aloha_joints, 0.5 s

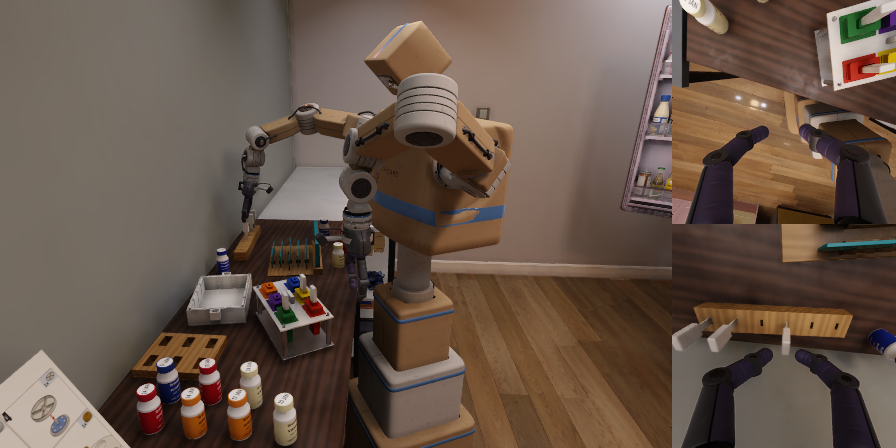R joints 107 69 -127 77 -60 5 29, 402 -588 131, 20 -7 -98, 35 94 0, 25, tips 0 -21 146, 0 21 147. L joints 126 33 -121 137 -62 13 -86, 279 234 221, 0 0 -100, -9 -100 0, 34, tips 0 26 146, 0 -25 146. Torso joints 607. Base. Camera 596 1013 683, -31 -89 -35, -94 33 -1
[2.205, 0.578, -2.118, 2.394, -1.076, 0.224, -1.504, 0.27, 0.000, 0.026, 0.146, 0.000, -0.025, 0.146, 1.863, 1.204, -2.209, 1.336, -1.041, 0.082, 0.509, 0.20, 0.000, -0.021, 0.146, 0.000, 0.021, 0.147, 0.607, 0.000, 0.000, 0.000]

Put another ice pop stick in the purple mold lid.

[2.205, 0.578, -2.118, 2.394, -1.076, 0.224, -1.504, 0.28, 0.000, 0.025, 0.146, 0.000, -0.025, 0.146, 1.829, 1.190, -2.206, 1.336, -1.019, 0.067, 0.538, 0.16, 0.000, -0.018, 0.146, 0.000, 0.017, 0.147, 0.607, 0.000, 0.000, 0.001]
